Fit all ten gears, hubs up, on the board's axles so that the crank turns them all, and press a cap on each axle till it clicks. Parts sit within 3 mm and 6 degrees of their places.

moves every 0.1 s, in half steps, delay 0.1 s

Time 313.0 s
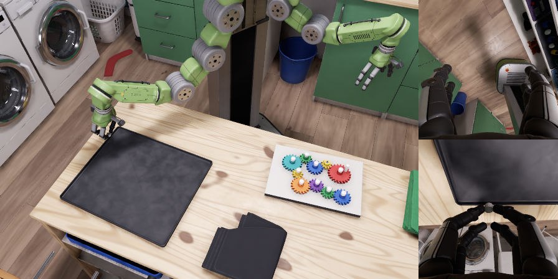C551 R382768487476596511457500410012t518487647i518516647m482512645r482490646e459740514 L662762538500600500414500450126t518574647i518426647m482426647r482574647e602726578

R557444487500478500500
R572462484502472500500
R580476481502470498500
R584490480502468498500
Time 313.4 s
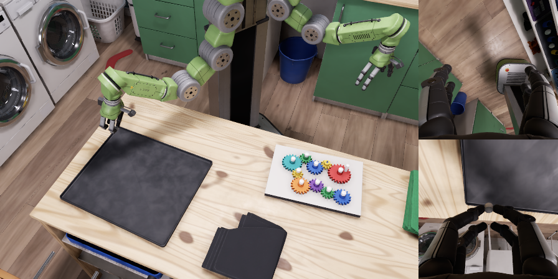C551 R394758484474596507473500404012t518487647i518516647m482511645r482490646e465738514 L662762538500600500414500450126t518574647i518426647m482426647r482574647e602726578

R584498478500466498500
R584502478500466498500
R583502476502466498500
R583500472502466498500
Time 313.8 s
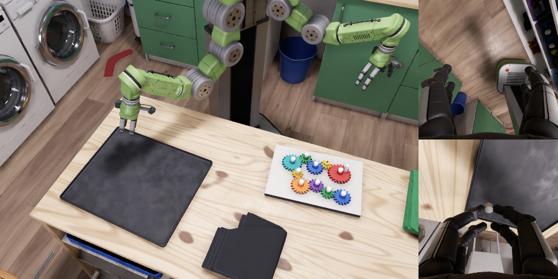C551 R411757479473596501496500400012t518487647i518516647m482511645r482490646e477740517 L662762538500600500414500450126t518574647i518426647m482426647r482574647e602726578

R578500469500466498500
R575502465500466498500
R572502460500464498500
R572500456500466498500
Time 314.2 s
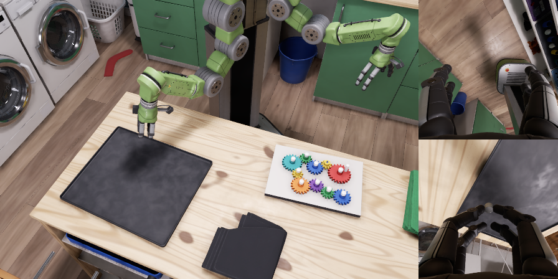C551 R427757472474596495520500402012t518487647i518516647m482511645r482490646e487740521 L662762538500600500414500450126t518574647i518426647m482426647r482574647e602726578

R569500452500466498500
R569500452500468498500
R569500452500468500500
R569500454500470500500
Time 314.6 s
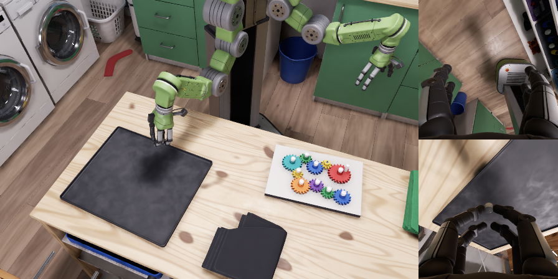C551 R442758462476597489542500409012t518487647i518516647m482511645r482490646e492741521 L662762538500600500414500450126t518574647i518426647m482426647r482574647e602726578

R569500454500472498500
R572498458500472498500
R575498461500472498500
R577500465500474498500
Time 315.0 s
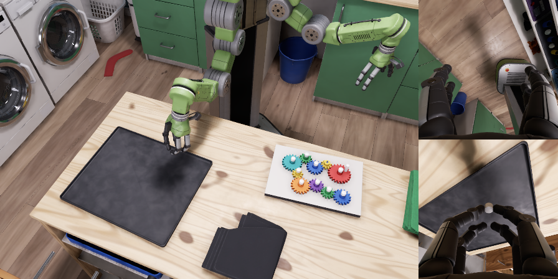C551 R457758452479597485560501420012t518487647i518516647m482511645r482490646e495741519 L662762538500600500414500450126t518574647i518426647m482426647r482574647e602726578

R578500467500474498500
R578500471498474498500
R579498475498474498500
R580498481500476498500
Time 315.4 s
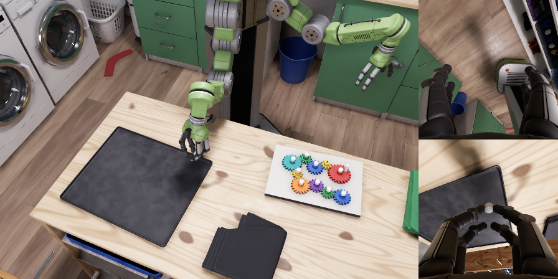C551 R473758445482597481574501433012t518487647i518516647m482511645r482490646e499741518 L662762538500600500414500450126t518574647i518426647m482426647r482574647e602726578

R582498482500476498500
R583500486500476498500
R584500490500474500500
R584500494500474500500
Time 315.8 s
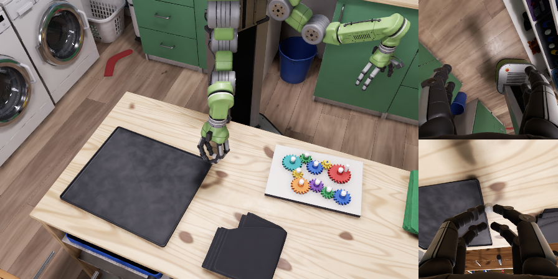C551 R490758441486597479584501446012t518487647i518516647m482511645r482490646e502741518 L662762538500600500414500450126t518574647i518426647m482426647r482574647e602726578

R585498498500474498500
R584498502500474498500
R584498506500472498500
R585498510500472498500
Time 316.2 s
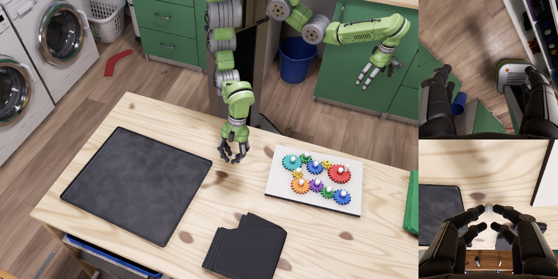C551 R508758441489597477593501463012t518487647i518516647m482511645r482490646e506741518 L662762538500600500414500450126t518574647i518426647m482426647r482574647e602726578

R583500513500472498500
R582500515500472498500
R582498517500470498500
R582498517500468498500
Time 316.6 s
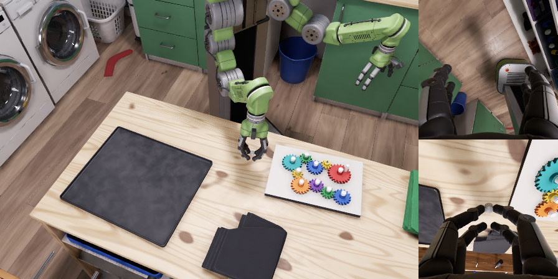C551 R526758443495597475598501482012t518487647i518516647m482511645r482490646e509741519 L662762538500600500414500450126t518574647i518426647m482426647r482574647e602726578

R582500517500466498500
R583500515500466498500
R583498511500466498500
R582498507502466498500
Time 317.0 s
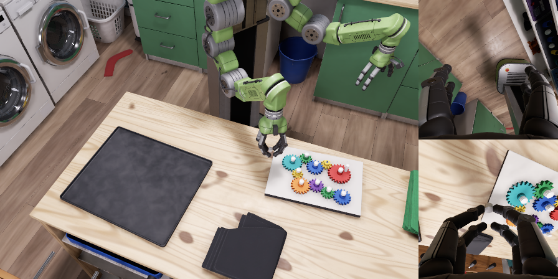C551 R543758446501597474600501506012t518487647i518516647m482511645r482490646e513741519 L662762538500600500414500450126t518574647i518426647m482426647r482574647e602726578

R583498500500466500500
R585498496500466500500
R584498492500468498500
R582498491500468498500
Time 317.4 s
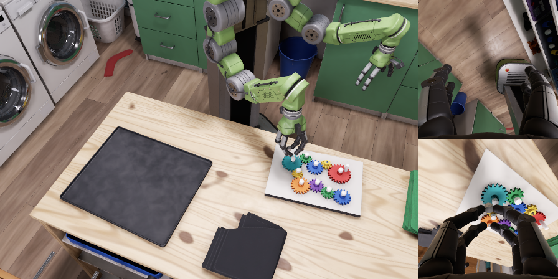C551 R561758446507597476595501530012t518487647i518516647m482511645r482490646e520740514 L662762538500600500414500450126t518574647i518426647m482426647r482574647e602726578

R582498491500468498500
R581498489500468498500
R583500486500468498500
R581506487500468498500
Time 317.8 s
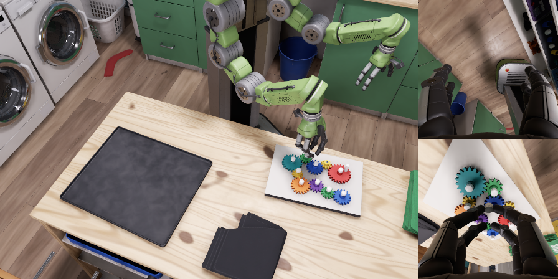C551 R579758443512597478586501551012t518487647i518516647m482511645r482490646e528739508 L662762538500600500414500450126t518574647i518426647m482426647r482574647e602726578

R577512487499470496500
R565522489499474496500
R549528490500480498500
R528528495
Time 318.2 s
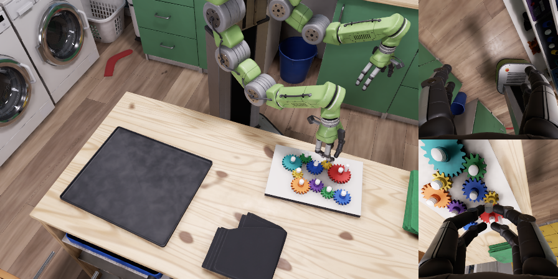C551 R594762441516597482574500567012t518487647i518516647m482511645r482490646e536737502 L662762538500600500414500450126t518574647i518426647m482426647r482574647e602726578

R510522498498496498500
R500512500
hold
R496498501500500498500
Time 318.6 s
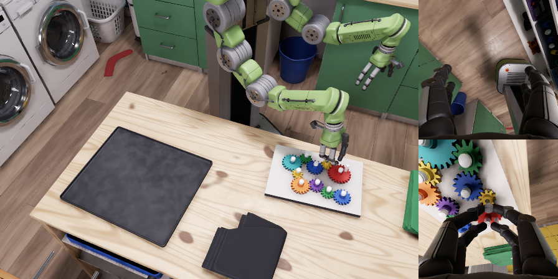C551 R597766440517597481572501569012t518487647i518516647m482511645r482490646e538738502 L662762538500600500414500450126t518574647i518426647m482426647r482574647e602726578

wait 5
R496498501
hold
hold
hold
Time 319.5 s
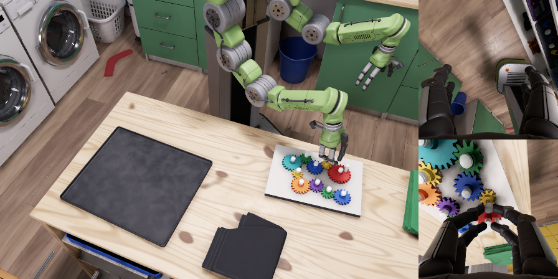C551 R597766440518597481572500569012t518487647i518516647m482511645r482490646e537738502 L662762538500600500414500450126t518574647i518426647m482426647r482574647e602726578

R498506498
R495512497
R496514499
R496514501
R498510500
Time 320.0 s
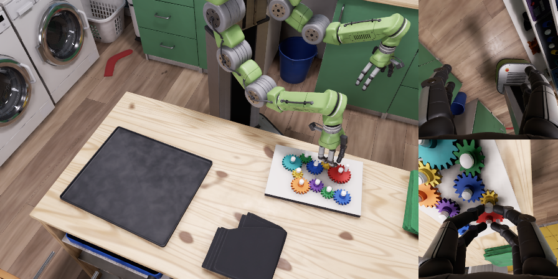C551 R597768439518597482572500569012t518487647i518516647m482511645r482490646e537739502 L662762538500600500414500450126t518574647i518426647m482426647r482574647e602726578

R498508500
hold
hold
hold
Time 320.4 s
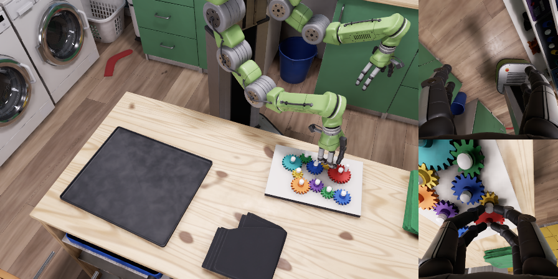C551 R597770439518597481572500569012t518488647i518516647m482511645r482490646e537739503 L662762538500600500414500450126t518574647i518426647m482426647r482574647e602726578

Rt500501500i500498499
Rt500499500i500499500
Ri500501500m500501500r500499500
Rt500498500i500502500m500502500r500498500
Rt500498500i500502500m500503500r500497500
Rt500497500i500503500m500504500r500496500
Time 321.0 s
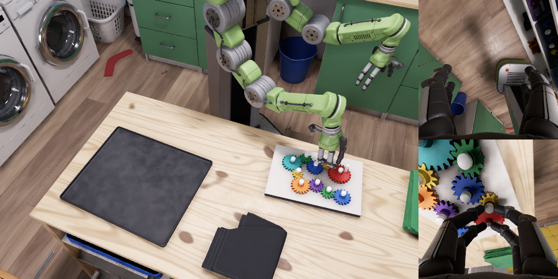C551 R597770439518597481572500569015t518487647i518518647m482512645r482489646e537739503 L662762538500600500414500450126t518574647i518426647m482426647r482574647e602726578

Rt500495500i500503500m500504501r500494501
Ri500501500m500504501
Ri500499500r500496501
Rm500502500
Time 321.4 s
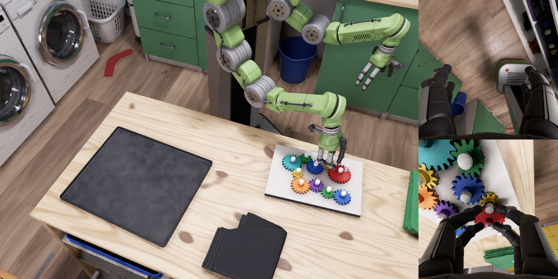C551 R596770439518597481572500569023t518482647i518521647m482517646r482483646e536739503 L662762538500600500414500450126t518574647i518426647m482426647r482574647e602726578

R498494502t500501500i500498500r500499500
R500486502
R500482502t500504500i500495500m500496501r500504500
R500482502t500505498i500493498m500494498r500507498
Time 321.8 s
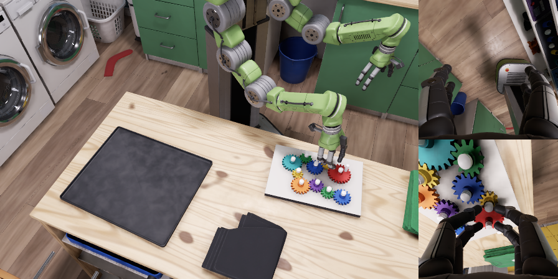C551 R597768440518597481572500569021t518482647i518518647m482518646r482482647e537739503 L662762538500600500414500450126t518574647i518426647m482426647r482574647e602726578

R498488502t500503500i500498500m500499500r500502500
R498492500t500504500i500496500m500496500r500504500
R498498500t500503499i500495499m500495499r500505499
R498502500t500501500i500499500m500499500r500501500
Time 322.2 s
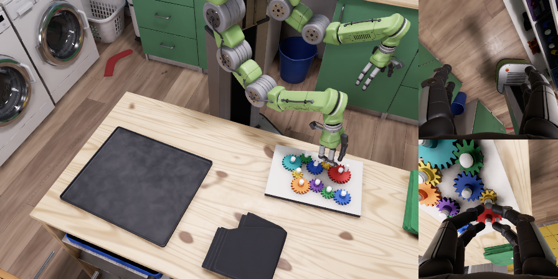C551 R597766440518597481572500569010t518487646i518513646m482514646r482487646e537738502 L662762538500600500414500450126t518574647i518426647m482426647r482574647e602726578

R498510502t500504501i500496501m500496501r500504501
R498514502t500503501i500497501r500503501
R498516502t500505500i500495500m500496500r500504500
R496518501t500500499i500501500m500494500r500506500
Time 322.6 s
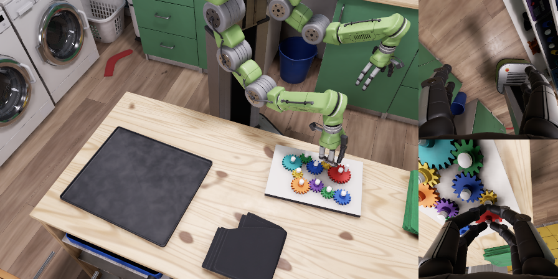C551 R597768440518597481572500569004t518490647i518510647m482510647r482491647e537739502 L662762538500600500414500450126t518574647i518426647m482426647r482574647e602726578

R496522501t500505498i500494498m500494498r500506498
Rt500507497i500490496m500492496r500508496
hold
hold
Ri500491497r500506497
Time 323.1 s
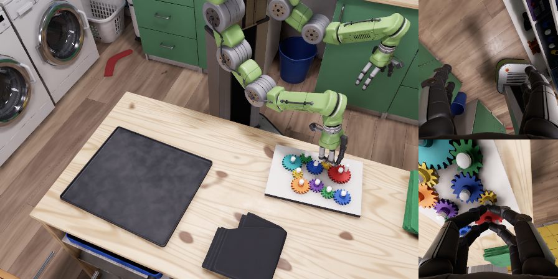C551 R597768440518597481572500569003t518491646i518510646m482506646r482494646e537739502 L662762538500600500414500450126t518574647i518426647m482426647r482574647e602726578

R496508501t500503499i500495499m500497499r500503499
R496494501t500499500i500499500m500500501r500500501
R496480501i500501500m500501500r500499500
R496468501t500498500i500502500m500501500r500499500
R496452503t500499500i500501500m500502499r500499499
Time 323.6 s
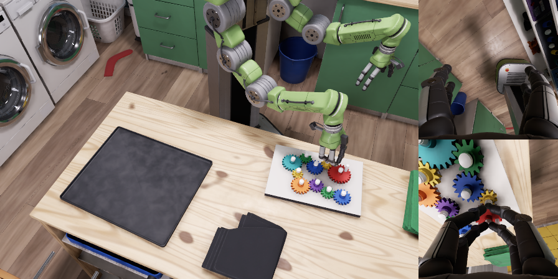C551 R597766440518597482572500569005t518490646i518510646m482508646r482493646e537738502 L662762538500600500414500450126t518574647i518426647m482426647r482574647e602726578

R496436503t500494500i500507500m500508500r500492500
R485424507500502500500t500489500i500512500m500513500r500486500
R468418513500504500500t500484500i500517500m500517500r500482500
R443428524500506500500t500483500i500518500m500519500r500481500
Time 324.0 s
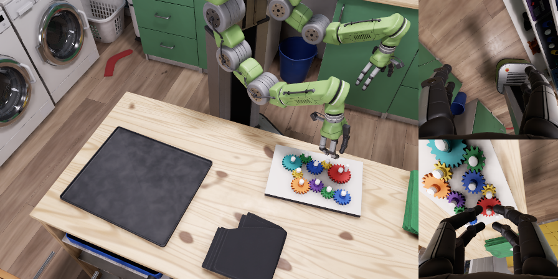C551 R595753441518597481573500569023t518481646i518519646m482517646r482483646e539733500 L662762538500600500414500450126t518574647i518426647m482426647r482574647e602726578

R422446531500510500500t500483500i500519500m500519500r500481500
R411470537502512502500t500483500i500519500m500519500r500481500
R411486537502510502500t500483500i500519500m500518500r500481500
R422496531502508502500t500483500i500518500m500518500r500481500
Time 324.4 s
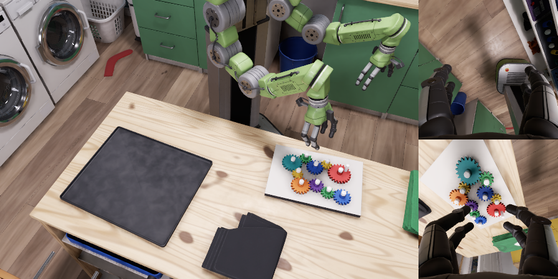C551 R580743447517596480577500564068t518458647i518542647m482540646r482460646e531729506 L662762538500600500414500450126t518574647i518426647m482426647r482574647e602726578

R437500525502508502500t500483500i500518500m500518500r500482500
R454502518500506502500t500485500i500518500m500518500r500482500
R470502513500504502500t500483500i500517500m500518500r500482500
R483502509t500490501m500514500r500487500
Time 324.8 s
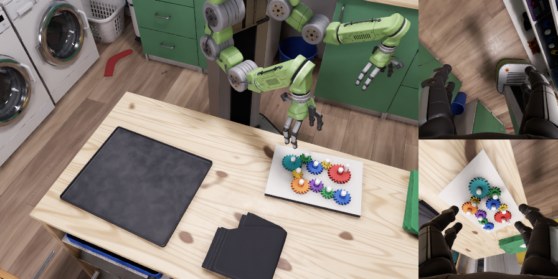C551 R568743451516596479580500560114t518436647i518566647m482563647r482436647e521728514 L662762538500600500414500450126t518574647i518426647m482426647r482574647e602726578

Rt501493500e487466518
Rt501496499m500502500r500498500e490466514
R498500500t500498499
hold
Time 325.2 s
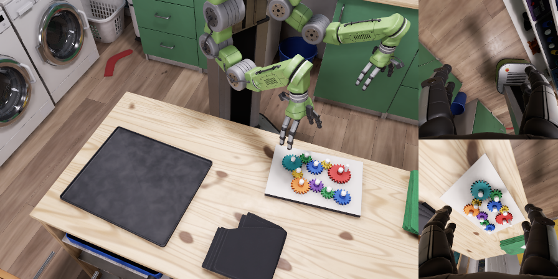C551 R567743452515597479580500560126t519426647i518574647m482574647r482426647e520728515 L662762538500600500414500450126t518574647i518426647m482426647r482574647e602726578

hold
R498498502
Re490468514
Re490468514
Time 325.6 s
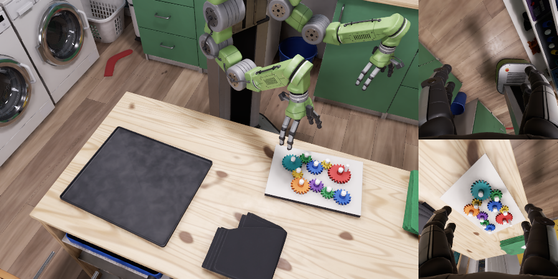C551 R567743452515597479580500560126t518426646i518574647m482574647r482426647e520728515 L662762538500600500414500450126t518574647i518426647m482426647r482574647e602726578

hold
hold
hold
hold
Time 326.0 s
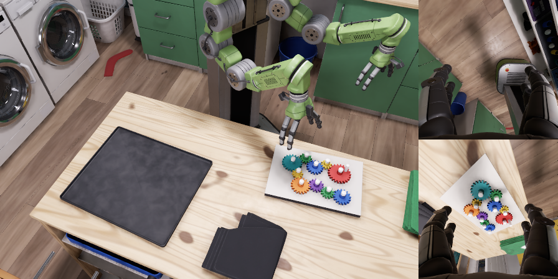C551 R567743452515597479580500560126t518426646i518574647m482574647r482426647e520728515 L662762538500600500414500450126t518574647i518426647m482426647r482574647e602726578

done
